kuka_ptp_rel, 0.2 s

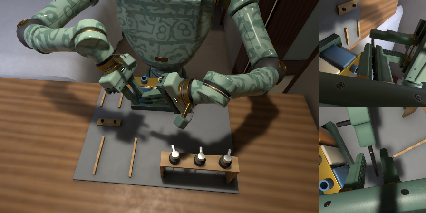R joints 88 30 -68 108 114 -93 -157, 488 -17 203, 11 49 -86, 98 -19 1, 25. L joints 68 30 -48 96 133 -88 -113, 495 17 219, -16 -85 -50, -12 -49 86, 4. Torso joints 269. Base. Camera 853 119 695, -57 -11 -82, -17 99 -1

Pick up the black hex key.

R: PTP_REL {A1 1.42, A2 1.15, A3 0.60, A4 0.50, A5 2.33, A6 -0.99, A7 0.25}
L: PTP_REL {A1 0.01, A2 0.00, A3 -0.02, A4 0.06, A5 -0.04, A6 0.03, A7 0.05}
L: GRIP(0.3)
